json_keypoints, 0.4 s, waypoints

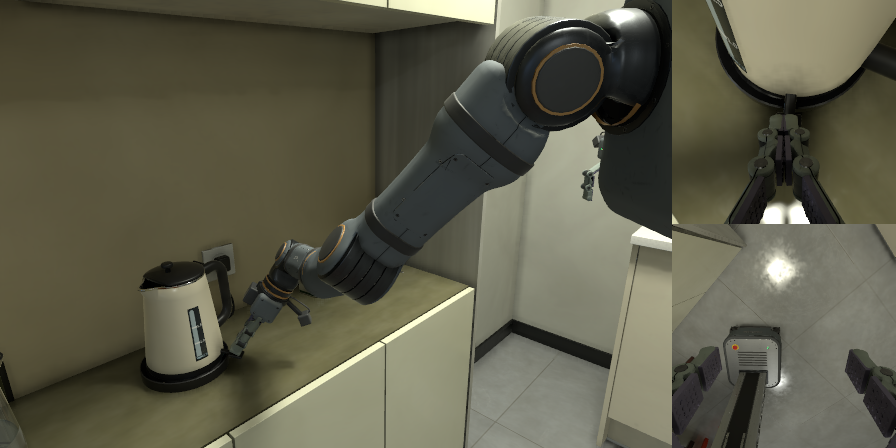R 641 -216 291, 0 0 -100, 0 -100 0, 106. L 411 652 51, -5 57 -82, 100 8 -1, 0. Camera -388 413 562, 95 3 -30, 2 -100 -3
{"right": {"points": [641.2, -215.7, 410.6, 641.0, -152.9, 290.5, 641.0, -278.8, 290.7]}, "left": {"points": [416.9, 583.8, 149.2, 420.5, 652.8, 50.7, 400.6, 651.1, 50.8]}}

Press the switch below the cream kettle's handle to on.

{"right": {"points": [641.3, -215.7, 410.7, 641.3, -152.8, 290.6, 641.2, -278.8, 290.7]}, "left": {"points": [418.7, 553.1, 199.4, 442.3, 623.7, 100.6, 382.5, 618.7, 101.0]}}
